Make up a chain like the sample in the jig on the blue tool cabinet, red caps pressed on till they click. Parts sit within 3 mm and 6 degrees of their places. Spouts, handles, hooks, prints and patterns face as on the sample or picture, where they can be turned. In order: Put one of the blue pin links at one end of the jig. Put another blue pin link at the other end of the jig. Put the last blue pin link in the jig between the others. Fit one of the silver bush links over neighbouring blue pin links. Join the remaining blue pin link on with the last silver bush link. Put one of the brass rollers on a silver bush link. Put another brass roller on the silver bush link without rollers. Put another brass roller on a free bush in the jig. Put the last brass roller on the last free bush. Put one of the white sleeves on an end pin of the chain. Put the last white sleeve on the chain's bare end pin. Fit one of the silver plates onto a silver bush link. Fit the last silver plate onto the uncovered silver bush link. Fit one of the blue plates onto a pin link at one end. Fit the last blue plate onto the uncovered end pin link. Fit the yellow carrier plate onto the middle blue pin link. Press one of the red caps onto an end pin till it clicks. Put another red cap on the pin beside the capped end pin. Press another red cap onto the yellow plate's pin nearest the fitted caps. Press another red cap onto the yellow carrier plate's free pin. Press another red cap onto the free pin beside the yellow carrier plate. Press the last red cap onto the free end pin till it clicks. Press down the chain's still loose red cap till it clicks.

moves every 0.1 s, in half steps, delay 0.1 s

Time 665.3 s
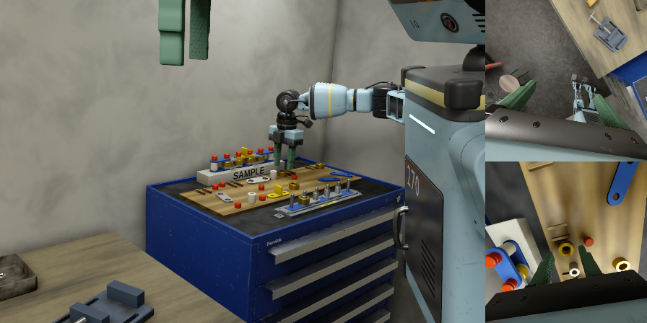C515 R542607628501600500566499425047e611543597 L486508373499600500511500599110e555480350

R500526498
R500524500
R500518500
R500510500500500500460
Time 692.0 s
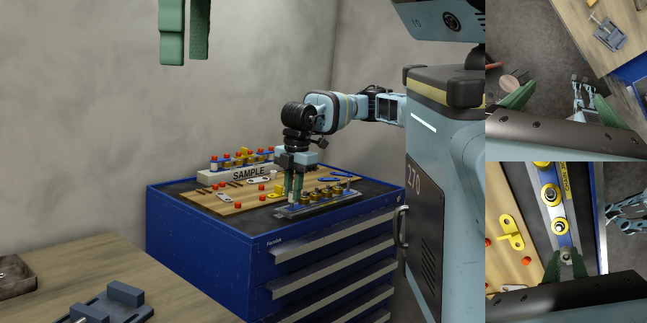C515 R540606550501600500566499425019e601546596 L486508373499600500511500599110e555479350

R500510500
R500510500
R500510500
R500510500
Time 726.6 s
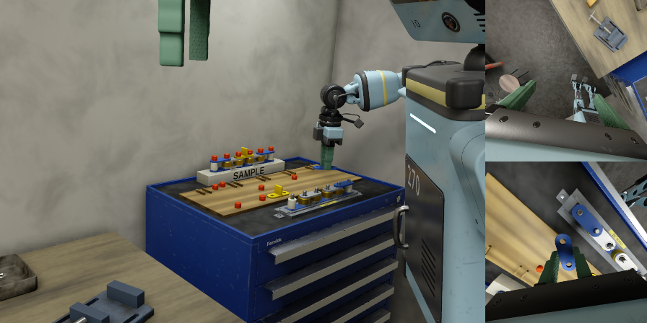C515 R569597596501600501519501402027e644526589 L486508373499600500511500599110e555480350

R436500385500452500500e420542529
R437500387500454500500
R437502389498460500500
R444510400498468500500
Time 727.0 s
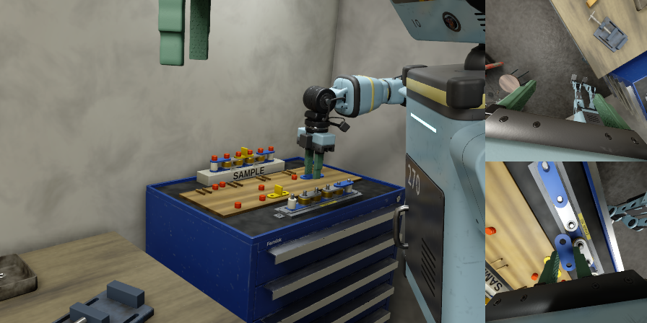C515 R555597571501600501553500415027e627534595 L486508373499600500511500599110e555479350

R459518428500480500500
R475520456500490500500
R492510481
R499502496
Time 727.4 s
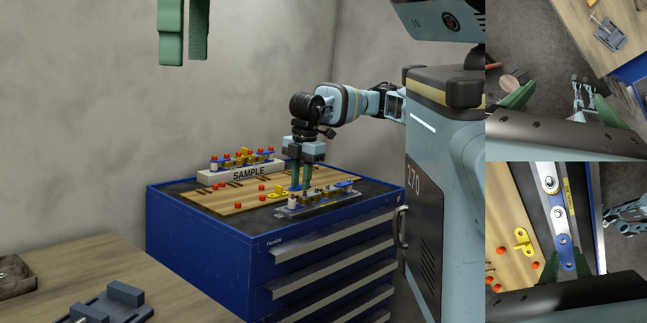C515 R545600554501600501566500425027e609544597 L486508373499600500511500599110e555479350

hold
hold
hold
R500500500
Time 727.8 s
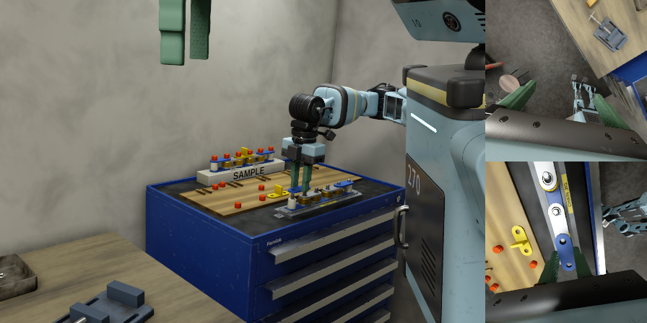C515 R545600554501600501566500425027e609544597 L486508373499600500511500599110e555479350

R500502500
R500504500
R498506500
R498510500
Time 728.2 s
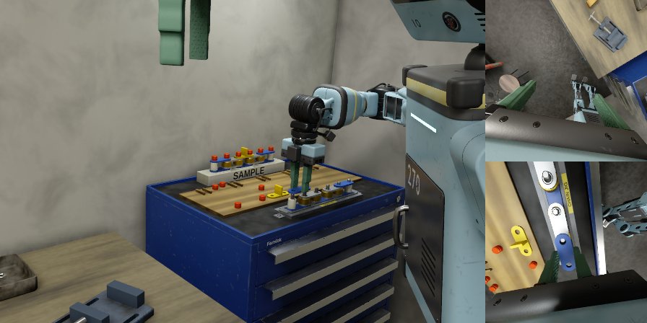C515 R545601554501600501566500425027e609544597 L486508373499600500511500599110e555479350

R500512500
R502510500
R500510500
R500510500
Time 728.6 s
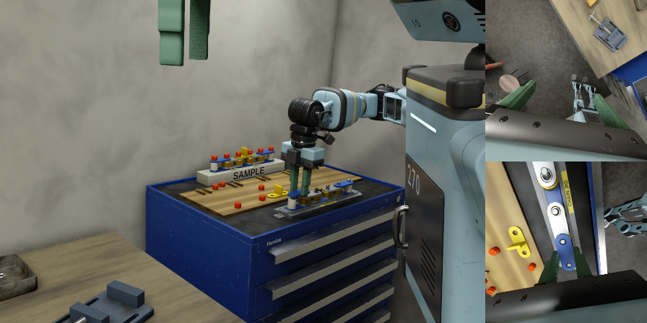C515 R545603554501600501566500425027e609545597 L486508373499600500511500599110e555479350

R500510500
R500510500
hold
R500502500
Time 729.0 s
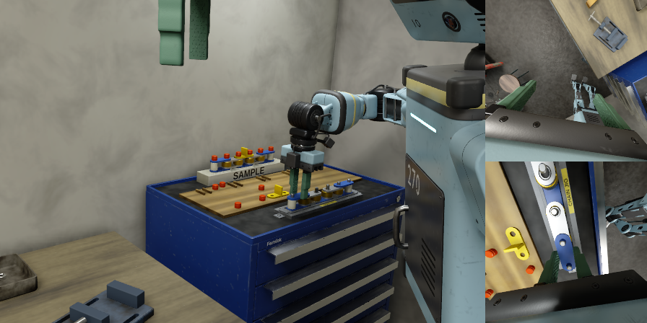C515 R545606554501600501566500425027e609545597 L486508373499600500511500599110e555479350

hold
hold
R500502500500500498513
hold
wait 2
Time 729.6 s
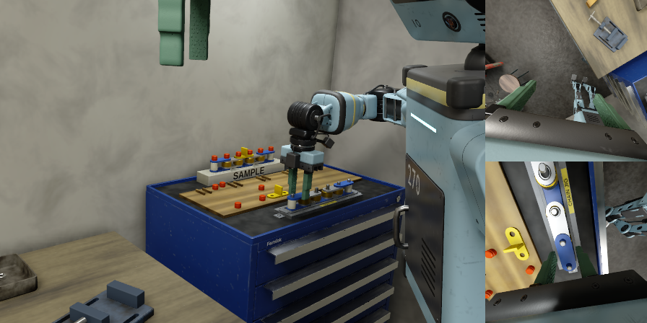C515 R545606554502600500566499425040e608545597 L486508373499600500511500599110e555480350

R500492500
R500472500
R496460507
R486462528
